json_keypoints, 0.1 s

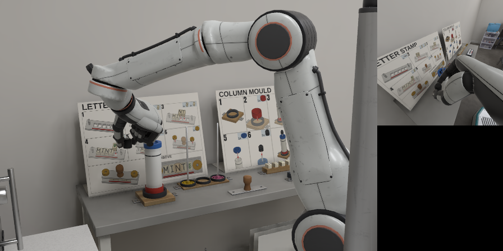R 696 -28 205, 58 -8 -81, -13 -99 0, 10, tips 22 44 177, 22 87 178, 9 62 96, -14 59 85, -31 57 77. Camera -251 672 515, 69 -69 -23, -71 -70 -2
{"arm": {"points": [626.1, -18.7, 301.8, 698.2, -13.2, 204.9, 694.3, -42.7, 204.8], "thumb": [21.8, 43.6, 176.5], "index": [21.9, 86.9, 177.7], "middle": [9.2, 62.5, 95.7], "ring": [-13.9, 58.8, 85.1], "little": [-30.6, 57.1, 77.1]}}

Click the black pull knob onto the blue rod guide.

{"arm": {"points": [599.2, -50.7, 329.8, 669.4, -52.6, 232.0, 666.1, -72.3, 232.0], "thumb": [22.5, 48.2, 175.6], "index": [22.0, 83.1, 176.7], "middle": [9.2, 62.4, 94.6], "ring": [-13.9, 59.3, 83.5], "little": [-29.9, 57.0, 77.3]}}
